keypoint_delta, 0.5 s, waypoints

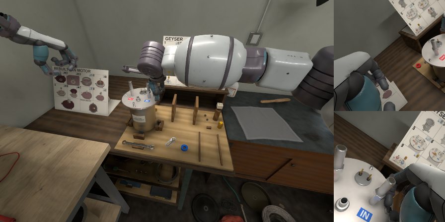R -46 352 528, -1 100 1, 19 -1 98, 0, tips 15 43 133, 35 64 135, 9 56 91. L -413 209 492, -1 100 0, -38 0 -92, 16, tips 24 -33 133, 26 -83 135, 8 -55 93. Base. Head 11 40. Camera 578, 0 64 77, 100 0 0

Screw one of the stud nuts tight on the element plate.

R500501500t510502498i494498498m500500500 L500500500501500504498500496t500499499i500500500m500500500 B500500500
